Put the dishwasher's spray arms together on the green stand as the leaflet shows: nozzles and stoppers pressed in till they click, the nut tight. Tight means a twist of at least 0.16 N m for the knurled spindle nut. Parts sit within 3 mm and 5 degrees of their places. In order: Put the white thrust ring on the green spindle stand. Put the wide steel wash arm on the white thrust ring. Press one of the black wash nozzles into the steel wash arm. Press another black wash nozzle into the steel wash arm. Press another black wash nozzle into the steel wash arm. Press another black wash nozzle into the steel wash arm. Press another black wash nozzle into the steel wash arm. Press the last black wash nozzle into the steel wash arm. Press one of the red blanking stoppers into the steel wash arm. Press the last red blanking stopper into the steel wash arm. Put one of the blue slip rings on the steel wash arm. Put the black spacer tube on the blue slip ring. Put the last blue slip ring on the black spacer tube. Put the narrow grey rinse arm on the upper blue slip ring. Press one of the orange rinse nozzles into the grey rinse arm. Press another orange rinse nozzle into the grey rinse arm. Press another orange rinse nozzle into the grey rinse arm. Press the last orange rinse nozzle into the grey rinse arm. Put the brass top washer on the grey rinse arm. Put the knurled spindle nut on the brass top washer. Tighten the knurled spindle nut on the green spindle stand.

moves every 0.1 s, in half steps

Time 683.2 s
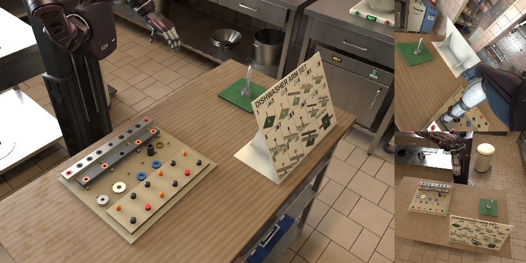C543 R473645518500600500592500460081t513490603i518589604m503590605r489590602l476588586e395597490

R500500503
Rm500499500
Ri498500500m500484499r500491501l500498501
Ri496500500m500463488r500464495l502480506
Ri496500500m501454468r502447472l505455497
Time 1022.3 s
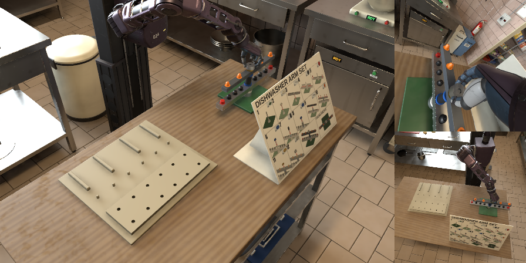C543 R555688555500600500600500507027t512520604i520558605m506560606r492534548l482534543e479611527

R500498500500586500500e518490533
R500498500500592500500t503521494i499489497m499487496e527520514
R500498500500598500500t502519494i499490497m500489496r500501499e537540510
R500498500498600499500t502522493i498488496m500488495e543544519
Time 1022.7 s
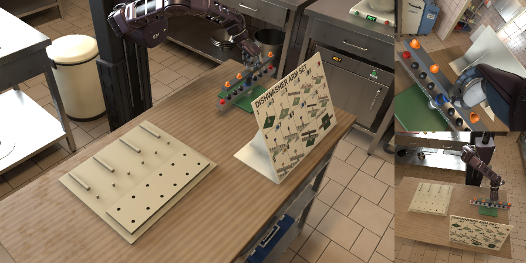C543 R556688555500600500584500446027t514519604i521558605m505559605r491536547l482535543e484613532

R499498502500600500500t502525492i498488496m500487495r500501500e545526547
R499498502500602500500t502526491i498488496
R497498500498596499500
R497498500498562499500
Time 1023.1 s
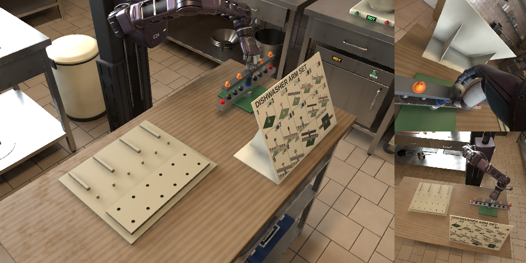C543 R556688555500600500532500405026t513519604i521557605m505559605r492536547l482535543e493618542

hold
R497496500500504500500t502522493i498490497m500488496
Rt502518495i498492498m500490497
Rt502521494i498490498
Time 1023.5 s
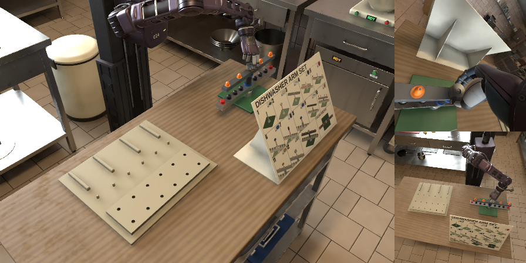C543 R556688555500600500528500404027t513519604i520558605m506559605r492536547l482535543e495619544

R496498502499514502500t502525492i498488497m499487495e503488527
R497498500499542502500t501518495i498491498m499490497e512484565
R497498500500550500500t501521494i498490497m499489496e515486572
R496496502498532499500t502524493i498489497m500488496
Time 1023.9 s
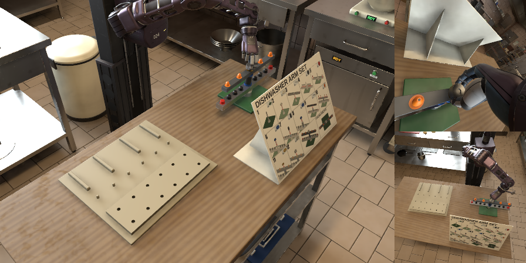C543 R556688555500600500504500400027t512519604i520558605m505560605r492536547l482535543e497617554

Rt502521494i498490497m500489496
R496498502500502500500t503523492i498489496m500487495
Rt504526491i498487496m499486494
hold
Rt503520494i499491497m500489496
Rt501507499i499497499m500496499
Rt500499500i500501500m500501500
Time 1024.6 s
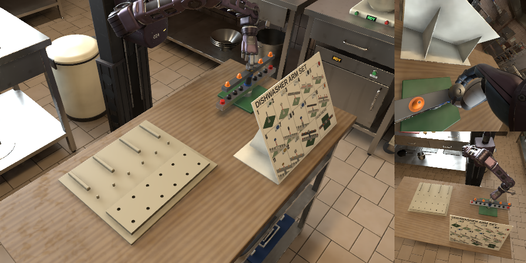C543 R556688555500600500502500400028t512519604i521558605m505560606r492536547l482535543e497616556

Rt500497500i499503500m500503500
Rt500495500i500505500m500505500
R497498500t500492500i499508500m500507500r500498502l500499503
Rt500494500m500504500r500498505
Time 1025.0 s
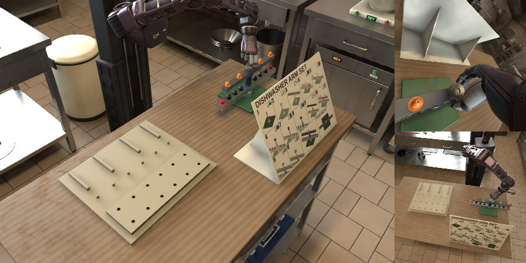C543 R556687555500600500502500400041t512512605i520566605m505567606r492535548l482534544e497616556

Rt500497500i500503500r500500504l501498505
R499500502500494500500t501500500r500500503l500500503
R498500503500466500500l500500502e489496465
R498500503500434500500r500500502l500500501e476500424
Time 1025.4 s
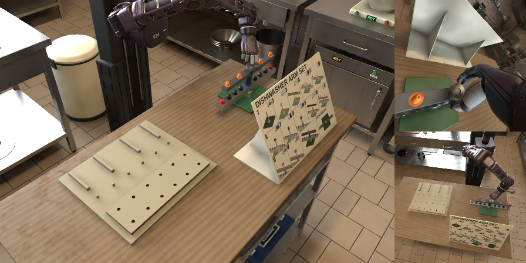C543 R556688555499600500517500401044t513511604i520567605m505567606r492534552l482534548e496616553

R499498502500414500500r500500502l500500501e468502408
R497498500501410498500l500500501
R498498503501410498500r500500502l500500501
R496498505500412500500e459516416
